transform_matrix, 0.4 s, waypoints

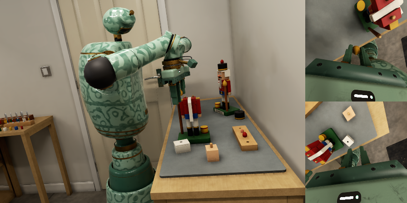R 352 -320 1048, 0 0 -100, -28 -96 0, 23. L 350 -48 1020, 0 1 -100, -72 -70 -1, 23. Base. Camera 434 -1159 1255, -20 95 -23, 97 17 -15
right matrix: 0.961 -0.275 -0.004 0.352 -0.275 -0.961 0.003 -0.320 -0.004 -0.002 -1.000 1.048; gripper: 0.023
left matrix: 0.698 -0.716 -0.004 0.350 -0.716 -0.698 0.012 -0.048 -0.011 -0.006 -1.000 1.020; gripper: 0.023
base: 0.000 0.000 0.000

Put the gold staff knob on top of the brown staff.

right matrix: 0.961 -0.275 -0.003 0.352 -0.275 -0.961 0.004 -0.320 -0.004 -0.003 -1.000 1.048
left matrix: 0.698 -0.716 -0.003 0.339 -0.716 -0.698 0.002 -0.122 -0.003 0.001 -1.000 1.025; gripper: 0.000
